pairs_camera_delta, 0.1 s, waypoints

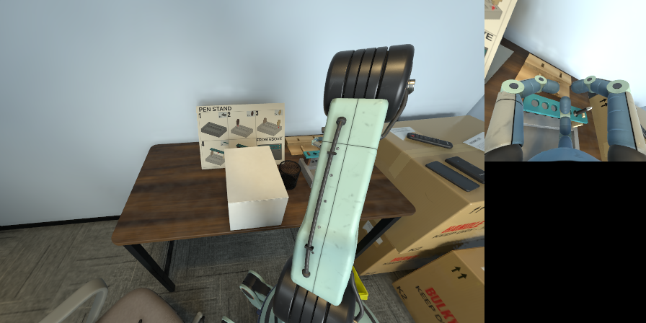R 358 -103 788, 7 -47 88, 99 -8 -12, 22, tips 0 -19 132, 16 10 133, -16 10 133. Base. Head -58 42. Camera 1384, 0 -74 -67

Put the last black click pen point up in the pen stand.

position x=-136 y=-8 z=-31 rotation rx=-12.7 ry=+1.3 rz=-12.3 grip=+1 thumb thumb_x=+0 thumb_y=+0 thumb_z=+0 index index_x=+0 index_y=+0 index_z=+0 middle middle_x=+1 middle_y=+0 middle_z=+0 | base forward=+0 left=+0 turn_left=+0.0 | head pan=+0.8 tilt=+0.1
